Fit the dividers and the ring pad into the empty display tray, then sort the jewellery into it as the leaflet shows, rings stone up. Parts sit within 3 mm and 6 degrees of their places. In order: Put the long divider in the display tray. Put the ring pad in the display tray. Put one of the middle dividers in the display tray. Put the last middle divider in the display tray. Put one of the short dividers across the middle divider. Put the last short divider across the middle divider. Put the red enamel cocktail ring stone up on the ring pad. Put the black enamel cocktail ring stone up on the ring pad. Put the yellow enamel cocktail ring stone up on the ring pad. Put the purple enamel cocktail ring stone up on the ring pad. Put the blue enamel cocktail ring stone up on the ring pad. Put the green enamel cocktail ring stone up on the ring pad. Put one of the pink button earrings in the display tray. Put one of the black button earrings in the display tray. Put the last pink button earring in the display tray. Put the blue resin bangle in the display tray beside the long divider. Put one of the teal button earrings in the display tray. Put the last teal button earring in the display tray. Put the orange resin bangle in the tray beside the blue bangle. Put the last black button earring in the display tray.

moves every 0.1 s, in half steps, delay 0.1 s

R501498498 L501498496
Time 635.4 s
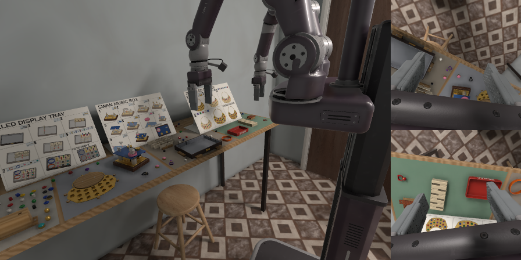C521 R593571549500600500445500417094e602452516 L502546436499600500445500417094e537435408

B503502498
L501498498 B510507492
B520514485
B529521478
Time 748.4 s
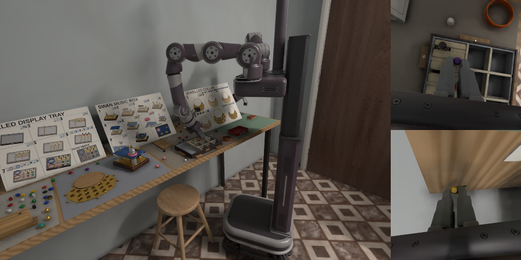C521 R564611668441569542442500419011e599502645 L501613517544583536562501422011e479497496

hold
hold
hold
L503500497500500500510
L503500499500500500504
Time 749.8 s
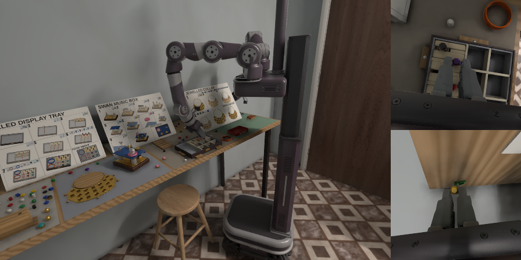C521 R564605668441569542442500419011e599494644 L501610517544583536562501422015e480492496

R501466498 L503466499
R501480498 L502480501
hold
L501498498
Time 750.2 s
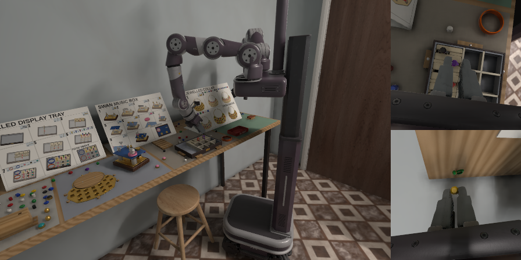C521 R564599667441569542442500419011e599490644 L502604517544583536563501422015e481488496

hold
R503498499 B499500500
B491502501
B476505502
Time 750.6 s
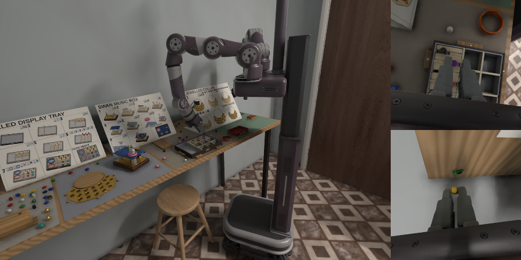C521 R564599668441569542442500419011e600490643 L502604517544583536562500422015e482488495

B463509503
B457510503
B460509503
B471506502
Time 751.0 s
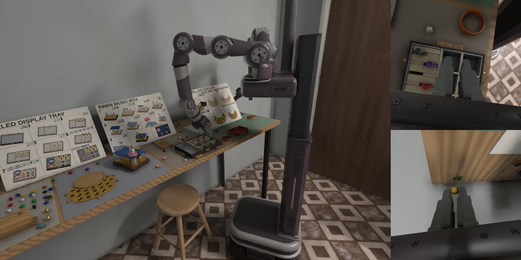C521 R577599657441569542443500418011e613490633 L515604506543583536563501422015e496487483

hold
hold
L489504509
hold
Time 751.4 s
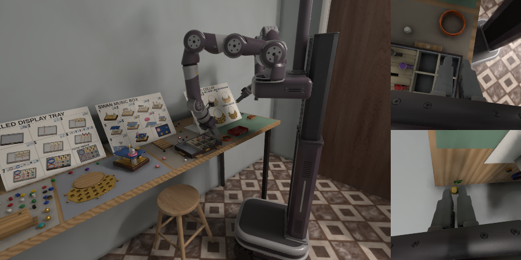C521 R579599655441569541443500418011e614490631 L519604503543583536563500423015e498488482

hold
hold
hold
hold
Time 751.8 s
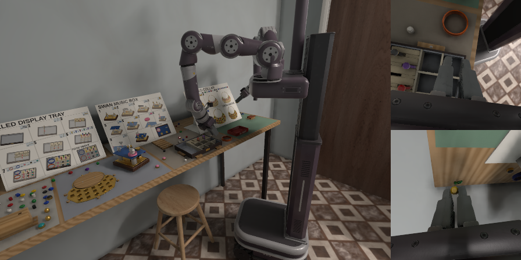C521 R580599654440569542443500418011e615490631 L519604503543583536563501423015e498488482

hold
hold
R518498478 L478500489503512509511
R533496456 L455502477506528521500
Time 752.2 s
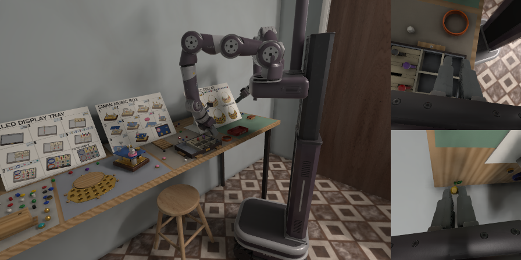C521 R580599654441569541443500418011e616490631 L518604503543583536562501422015e498488481

R540490435503496499500 L429506466507542530500
R534484423501488496500 L408510459509554537500
R507470416502474492500 L395510455508562539500
R475456416505462491500 L390510456504564539500
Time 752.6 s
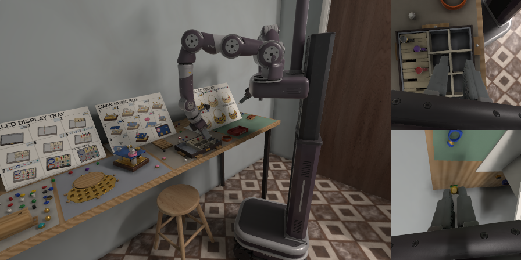C521 R587597640440570539448502415011e624487627 L501606496534590528530517406026e498487478

R452448415510450489500 L388510455502566539500
R440448413513442487500 L393510454501566536500
R434452411514434488500 L391508454498568533500
R435458409518428489500 L393508454494568532500
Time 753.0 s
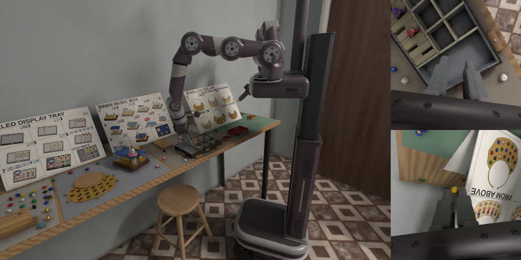C521 R577586622435573521483513402011e613474622 L478608486520597516478520405026e497491476

R439464410522426490500 L393508454492568531500
R440470413523424493500 L398510458491568527500
R443474418525424495500 L416516466491556522500
R445478419526424498500 L437524473491540516492
